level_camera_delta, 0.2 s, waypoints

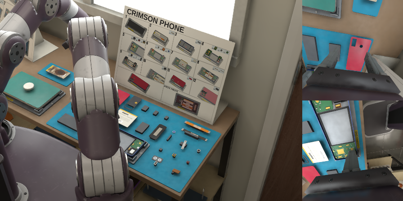R -165 1030 978, -1 100 1, -54 0 -84, 0. L -201 999 1206, 0 100 0, 54 0 84, 78. Base. Camera 1066, 1 67 74, 100 -1 0

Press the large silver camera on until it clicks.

R507493497500500500501 L500500501500500500500 B500499500
